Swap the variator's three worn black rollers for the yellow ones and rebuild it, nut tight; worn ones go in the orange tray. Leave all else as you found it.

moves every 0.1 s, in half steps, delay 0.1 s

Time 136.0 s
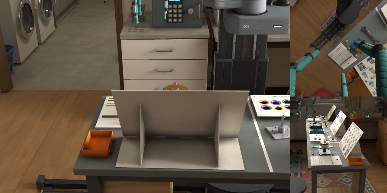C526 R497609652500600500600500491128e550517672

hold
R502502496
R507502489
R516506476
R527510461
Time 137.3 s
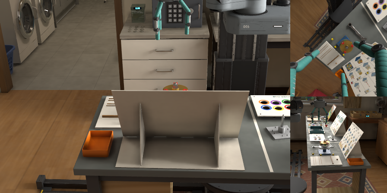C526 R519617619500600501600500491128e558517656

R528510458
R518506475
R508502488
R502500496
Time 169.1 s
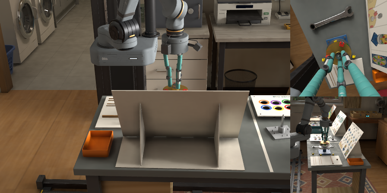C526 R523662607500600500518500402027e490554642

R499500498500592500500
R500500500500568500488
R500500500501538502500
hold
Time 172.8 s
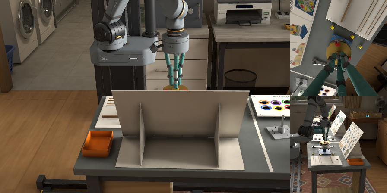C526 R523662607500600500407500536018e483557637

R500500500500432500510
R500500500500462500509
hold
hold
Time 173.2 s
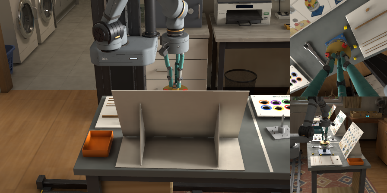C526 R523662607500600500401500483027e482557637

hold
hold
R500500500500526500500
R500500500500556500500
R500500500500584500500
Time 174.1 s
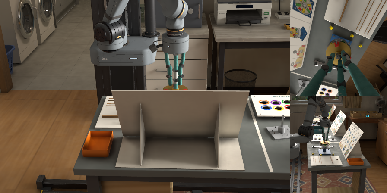C526 R523662607500600500427500568027e483557638

R500500500500612500500
R500500500500612500500
R500500500500614500500
R500500500500614500500
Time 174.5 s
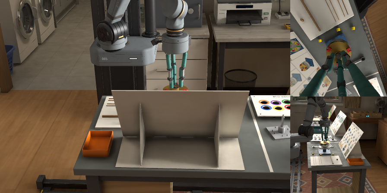C526 R523662607500600500504500600027e484556638

R500498500500614500500
R500500500500614500500
R500500500500612500500
R500500500500612500500
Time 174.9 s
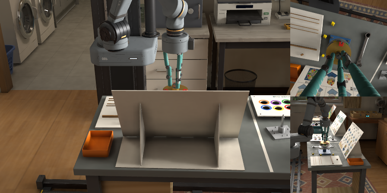C526 R523662607500600500579500561027e485555639

R500500500500614500500
R500500500500614500500
R500500500500614500500
R500500500500612500500
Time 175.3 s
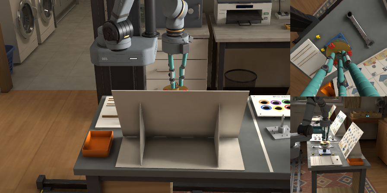C526 R523662607500600500599500490027e487555640

R500500500500612500500
R500500500500612500500
R501500502498612501500
R501500502498614501500
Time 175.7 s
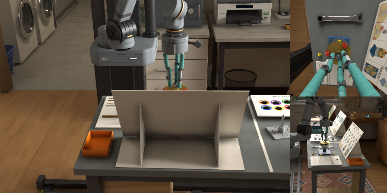C526 R523662607500600501557500418027e488554641

R500500500500610500500
R500500500500592500500
R500500500500568500488
R500500500500538500500
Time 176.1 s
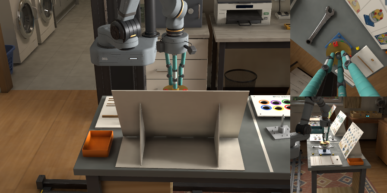C526 R523661607500600500475500403027e491553643

hold
hold
hold
R500500500500498500495
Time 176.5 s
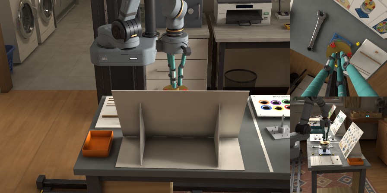C526 R523661607500600500465500406018e491553643

hold
hold
R500500500498474501500
R500500500498444501500
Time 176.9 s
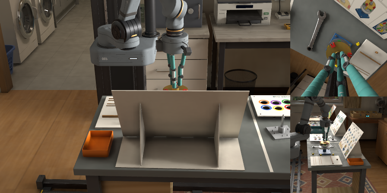C526 R523661607501600500466500406018e491553643

R500500500500418500500
R500500500500398500500
R500500500500388500500
R500500500501386502500
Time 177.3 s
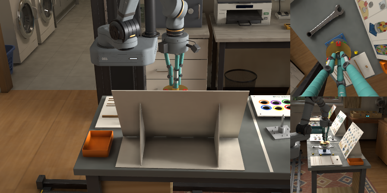C526 R523661607500600500534500406018e489554642

R500500500500388500500
R500500500500388500500
R500500500500386500500
R500500500500386500500
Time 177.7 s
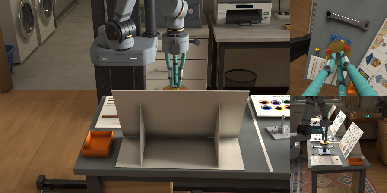C526 R523661607500600500594500465018e487554640

R500500500500388500500
R500500500500386500500
R500500500500386500500
R500500500500386500500
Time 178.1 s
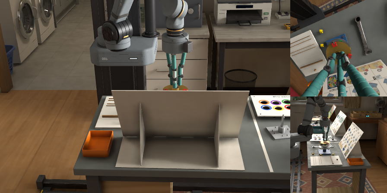C526 R523661607500600500592500539018e486555640

R500500500500388500500
R500500500500386500500
R500500500500386500500
R500500500500388500500
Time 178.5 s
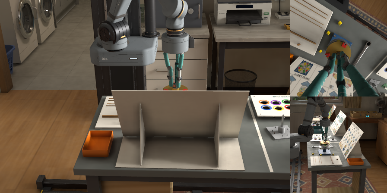C526 R523661607500600500519500598018e484556638

R500500500500388500500
R500500500500386500500
R500500500500386500500
R500500500500386500500
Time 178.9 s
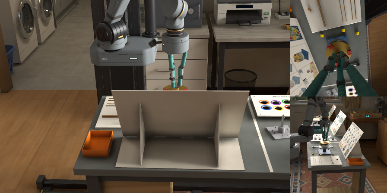C526 R523661607500600500447500585018e483556638

R500500500500388500500
R500500500499390498500
R500500500499406498500
R500500500500432500510
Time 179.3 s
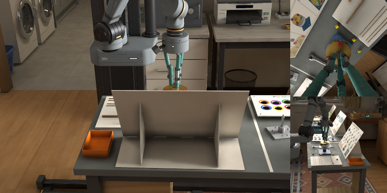C526 R523661607500600500400500507018e482557637

R500500500500464500509
R500500500500488500500
hold
hold
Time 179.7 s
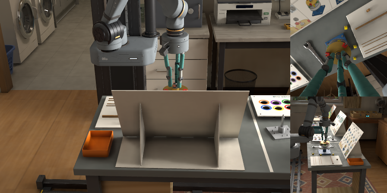C526 R523661607500600501401500483027e482557637

hold
R500500500500528500500
R500500500500558500500
R500500500500586500500
R500500500500606500500
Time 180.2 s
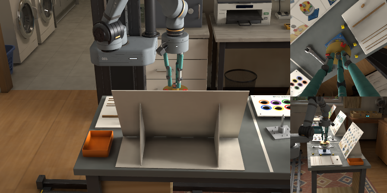C526 R523661607500600501401500513027e482557637

R500500500500614500500
R500500500500616500500
R500500500500616500500
R500500500500616500500
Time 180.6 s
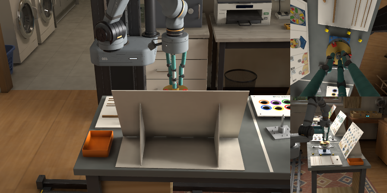C526 R523661607500600500436500577027e483556638

R500500500501616502500
R500500500501616502500
R500500500500616500500
R500500500500616500500
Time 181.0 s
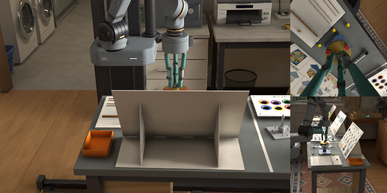C526 R523661607500600501530500595027e484556639

R500500500500616500500
R500500500500612500500
R500500500500592500500
R500500500500568500488
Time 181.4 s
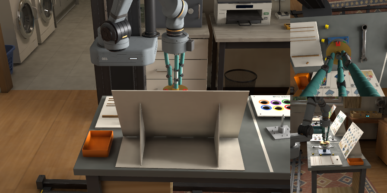C526 R523661607500600501592500540027e486555639

R501500502498538501500
R500500500498512501500
R500500500500502500500
hold
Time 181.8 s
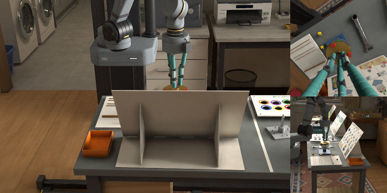C526 R523661607500600500599500516019e486555640

hold
R500500500500498500495
hold
R500500500500500500500
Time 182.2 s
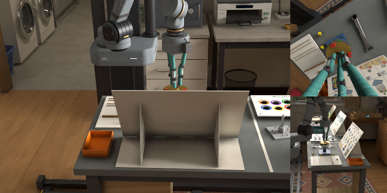C526 R523661607500600500599500517018e486555640

hold
hold
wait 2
R500498500500472500500
R500498500500442500500
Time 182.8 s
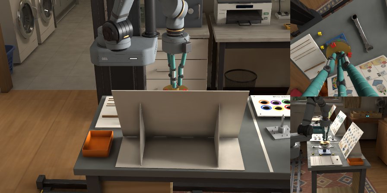C526 R523661607500600500597500525018e486555640

R500498500500416500500
R500498500500396500500
R500498500500386500500
R500498500500384500500
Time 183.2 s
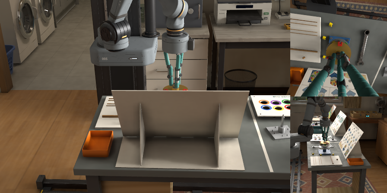C526 R523661607500600500554500584018e485555639

R500498500500384500500
R500496500500384500500
R500496500500384500500
R500496500500384500500
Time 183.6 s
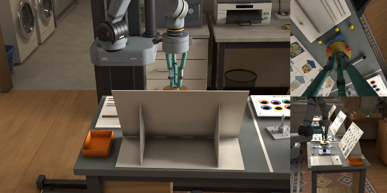C526 R523661607500600500469500595018e484556638

R500496500500384500500
R500496500500388500500
R500496500499406498500
R500496500499428498500
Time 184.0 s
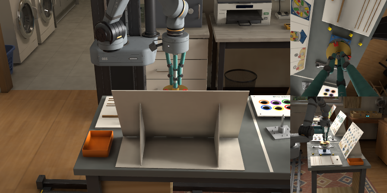C526 R523661607500600500410500543018e482557638

R500496500500460500500
hold
hold
hold
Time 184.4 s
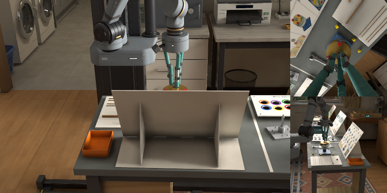C526 R523661607500600500404500526018e482557638

R498492501
R500482503
R501476507500502500500
R503476516500506500500
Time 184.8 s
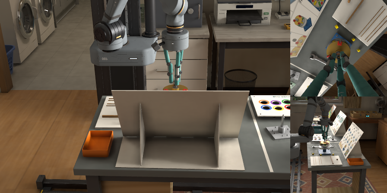C526 R523657608500600500404500527018e481556639

R508484538500514500500
R513494559501524502500
R518498577501534502500
R520504583500542500500
